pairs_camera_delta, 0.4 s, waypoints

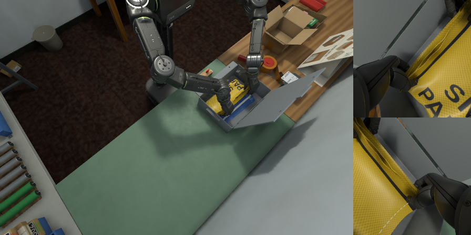R 271 -47 960, -14 23 96, 78 63 -4, 3, tips 13 35 102, 18 51 104, 3 51 104, -10 48 102, -23 50 92. L 413 -165 1002, -9 20 98, -52 -85 12, 3, tips 14 -36 102, 17 -50 104, 4 -51 104, -10 -53 102, -24 -49 92. Base. Camera 951, -1 -35 -94

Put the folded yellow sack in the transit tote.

R: position x=+20 y=+29 z=+20 rotation rx=+2.7 ry=-4.0 rz=+1.4 grip=-2 thumb thumb_x=+0 thumb_y=+3 thumb_z=-1 index index_x=+0 index_y=-1 index_z=+0 middle middle_x=+0 middle_y=+0 middle_z=+0 ring ring_x=+0 ring_y=+0 ring_z=+0 | L: position x=+18 y=+29 z=+21 rotation rx=+4.4 ry=-2.9 rz=+0.7 grip=-2 thumb thumb_x=+0 thumb_y=-3 thumb_z=-1 index index_x=+0 index_y=+2 index_z=+0 middle middle_x=+0 middle_y=+1 middle_z=+0 ring ring_x=+0 ring_y=-1 ring_z=+0 | base forward=+0 left=+0 turn_left=+0.0
